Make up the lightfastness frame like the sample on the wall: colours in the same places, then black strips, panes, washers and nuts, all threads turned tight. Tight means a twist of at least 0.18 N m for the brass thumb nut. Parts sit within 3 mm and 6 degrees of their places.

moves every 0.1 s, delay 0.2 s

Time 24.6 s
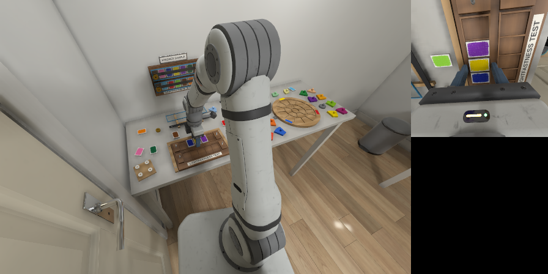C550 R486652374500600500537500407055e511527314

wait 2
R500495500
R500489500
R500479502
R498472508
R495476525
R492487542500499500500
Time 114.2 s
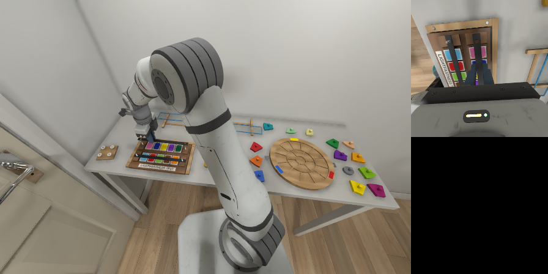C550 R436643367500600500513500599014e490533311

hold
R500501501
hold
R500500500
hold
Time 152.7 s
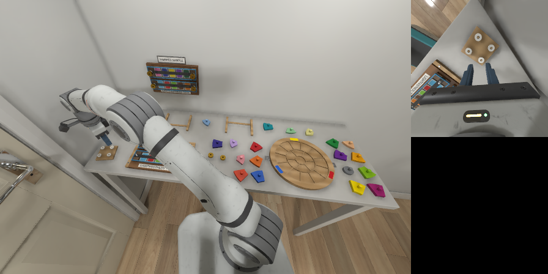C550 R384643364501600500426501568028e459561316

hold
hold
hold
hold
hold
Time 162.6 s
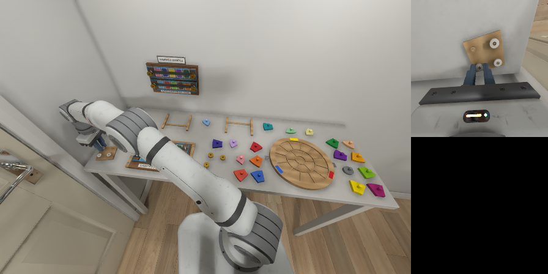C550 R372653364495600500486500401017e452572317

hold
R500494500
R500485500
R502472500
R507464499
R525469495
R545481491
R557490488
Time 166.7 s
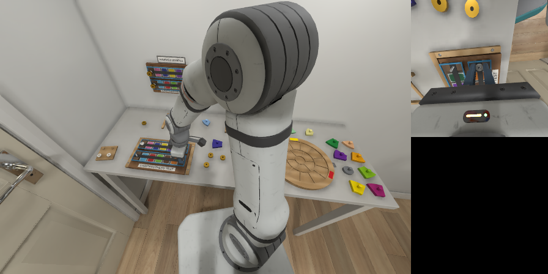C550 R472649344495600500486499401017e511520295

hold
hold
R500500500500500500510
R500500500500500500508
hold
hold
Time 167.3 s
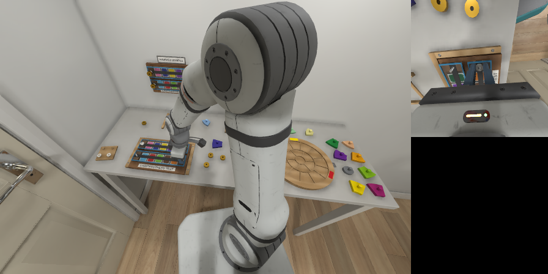C550 R472649344495600501486500401024e511520295

hold
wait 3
R500494500
R499486500
R494476500
R486470501500500500503
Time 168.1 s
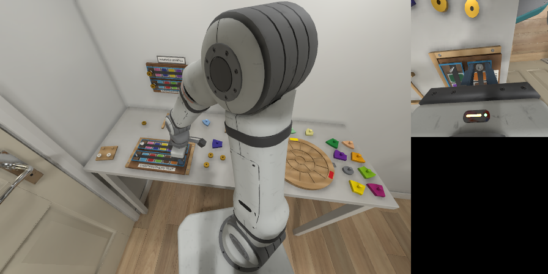C550 R472647344495600501486500401025e513519293

R468478502499500499500
R451490504
R441498506
R440499505500500499500
R441500504
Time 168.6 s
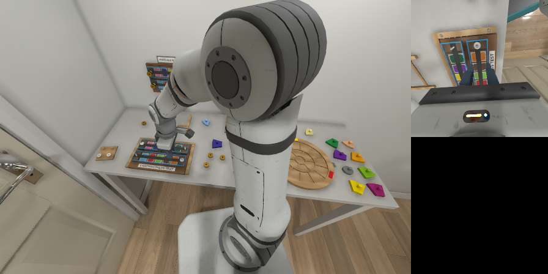C550 R456637346496600500486500401028e506521294

R440501505
R441501505500500500500
R441500505
R441500505500500500500
R441500505
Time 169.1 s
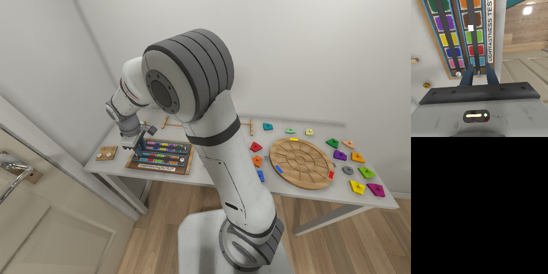C550 R424637348498600501486500401028e486531302

R441500505500500500500
R441500505
R441501505500500500500
R443502505
R453507504500500500500
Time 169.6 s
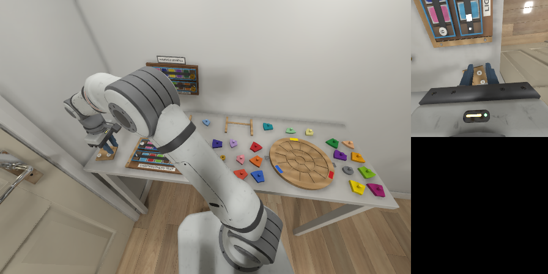C550 R392637351499600500486500401028e465548308

R466513503
R482515502500500500500
R494515501
R500512500
R501508500
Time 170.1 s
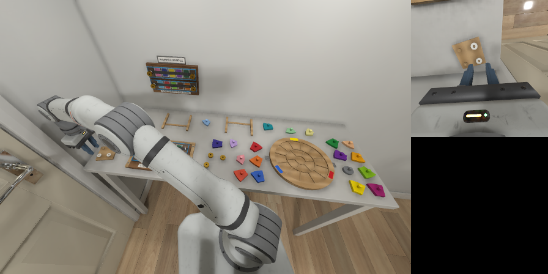C550 R373643353501600500486500401028e453565311

R500504500
R500501500
hold
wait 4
R500510501
R500519501
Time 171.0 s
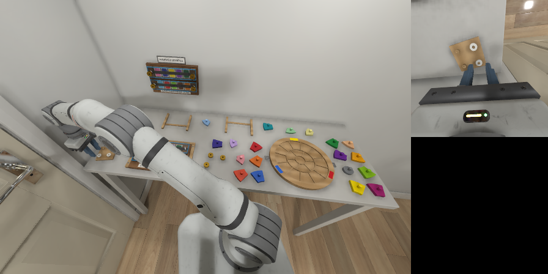C550 R373646353500600500486500401028e453565311

R500518501
R500509500500499500485
R500503500
R500501500500500500500
hold
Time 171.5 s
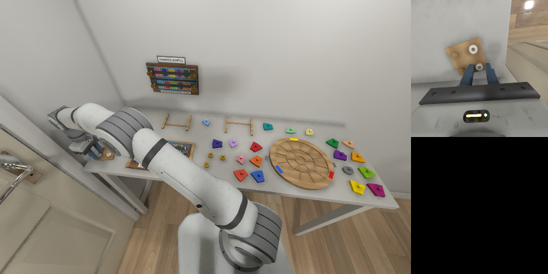C550 R373653353500600500487500401028e452568312

hold
R500500500
hold
R500500500500500500495
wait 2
R500494500
R501487500
R503476499
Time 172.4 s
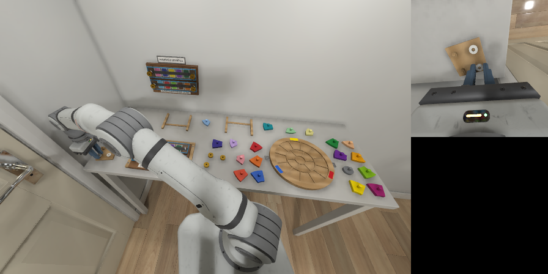C550 R373653353500600500487500401017e452567312

R508470499
R525474499
R543484499
R554492499
R556497498
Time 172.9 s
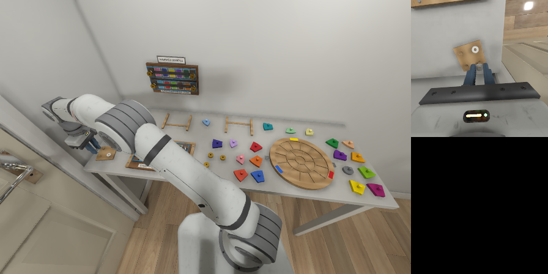C550 R381641353500600500487500401017e461554309

R556499497
R554500497
R544503498
R532506499
R517508500
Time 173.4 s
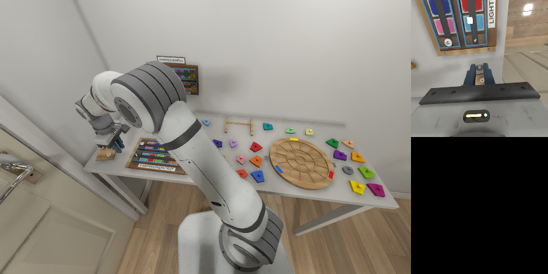C550 R410640352500600500487500401017e479536306

R506509500
R500510500
R499508500
hold
hold
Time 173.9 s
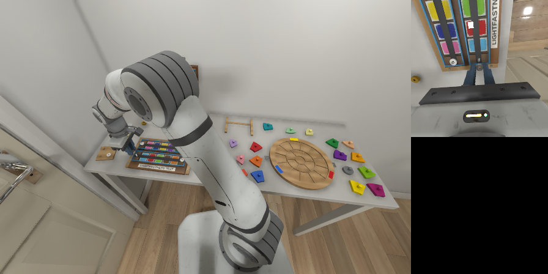C550 R416645352500600500487500401017e480536306

R500500500
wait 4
R505501500
R509503500
R507504500
R503506499
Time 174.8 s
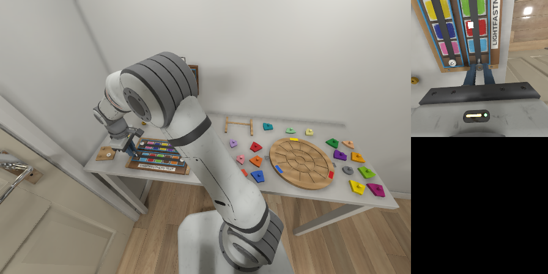C550 R418646352500600500487500401017e481536306

R500508499
R500508500
R500505500
R500502500
hold
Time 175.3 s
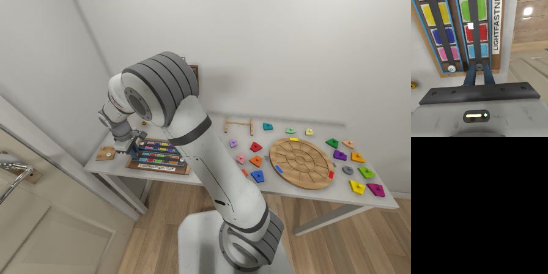C550 R419649351500600500487500401017e480536307

hold
hold
R500500500500500500510
R500500500500500500508
hold
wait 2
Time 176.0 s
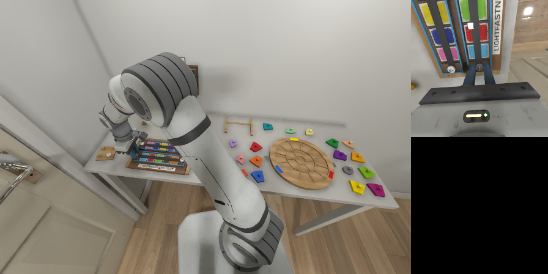C550 R419649351500600500487500401025e479537307

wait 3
R500494500
R499488500
R492480500
R483476501500500500503
R467483502
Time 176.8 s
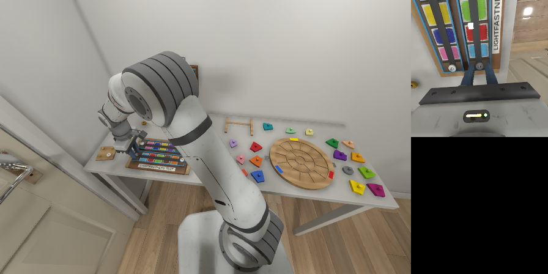C550 R418646352500600500487500401025e480536306

R453493503
R445500503
R446501503
R455503503
R466506502
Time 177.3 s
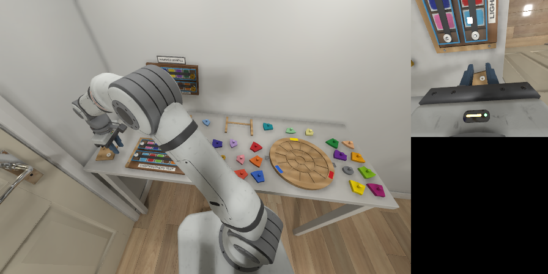C550 R396640353501600500487500401028e467547308

R482510501
R494512500
R500510500
R500508500
hold
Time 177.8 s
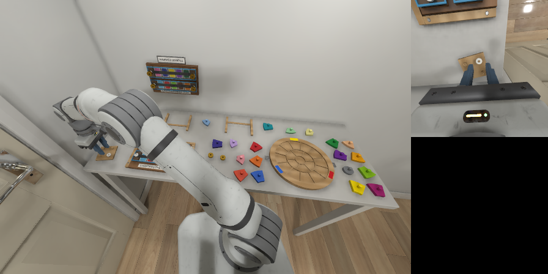C550 R384645354501600500487500401028e460555310

hold
hold
hold
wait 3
R500510500
R501520500
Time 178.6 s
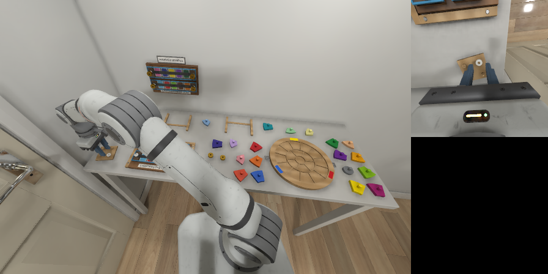C550 R384646354500600500487500401028e460556310

R500519501
R500509501500500500485
R500503500
hold
hold
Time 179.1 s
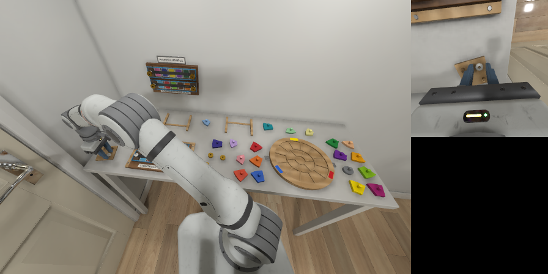C550 R384653354500600500487500401024e458558311

hold
hold
R500500500500500500495
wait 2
R501494500
R501486500
R502472500
R508464500
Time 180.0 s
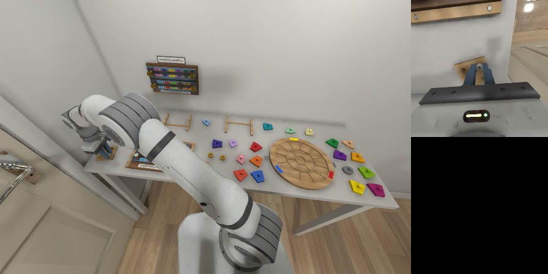C550 R384651354500600500487500401017e459557311

R527469502
R548482504
R559492506
R561498506
R561500505
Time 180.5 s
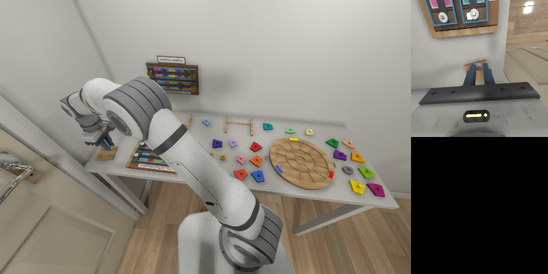C550 R399638355500600500487500401017e473542308

R562500505
R562499505
R561500506
R561500506
R561500506
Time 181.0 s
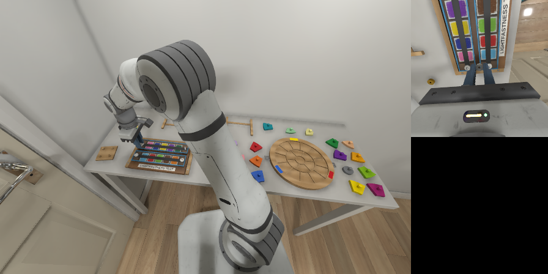C550 R432638358500600500487500401017e492529305

R562499505
R560500505
R550503505
R537508504
R520512503
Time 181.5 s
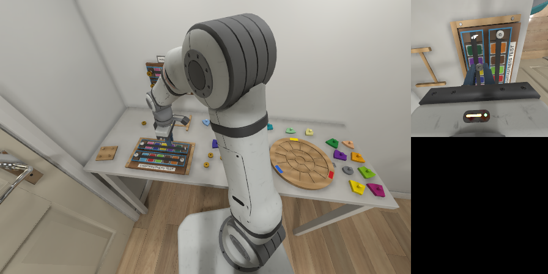C550 R464638361499600500487500401017e508522301

R507512501
R501511500
R499508500
R499504500
hold
